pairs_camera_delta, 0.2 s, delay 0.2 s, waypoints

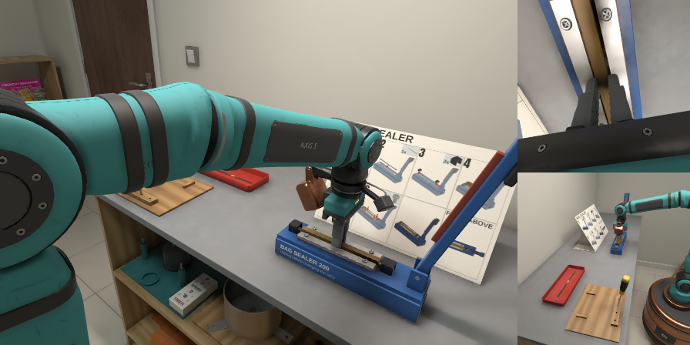R 179 149 713, -3 91 42, -61 32 -72, 13. Base. Camera 518, 2 -91 -42

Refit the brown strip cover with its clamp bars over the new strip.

position x=+0 y=+4 z=+2 rotation rx=+0.2 ry=+0.1 rz=-0.3 grip=-13 | base forward=+1 left=+1 turn_left=+0.0
